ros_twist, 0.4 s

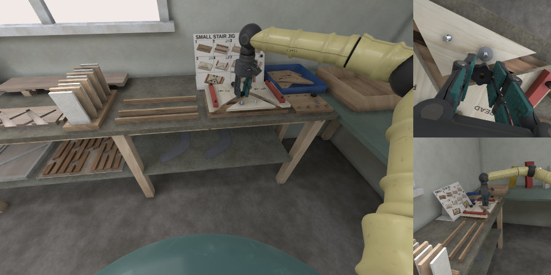R 835 -199 93, 0 0 -100, -19 98 0, 30. Base. Head -2 45. Camera 132 -4 494, 71 -3 -71, -4 -100 0

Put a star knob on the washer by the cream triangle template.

twist: {linear: {x: -0.034, y: -0.008, z: -0.007}, angular: {x: 0.00, y: 0.00, z: 0.00}}
gripper: {position: 0.020}
cmd_vel: {linear: {x: 0.000, y: 0.000}, angular: {z: 0.000}}
head: {pan: 0.00, tilt: 0.00}
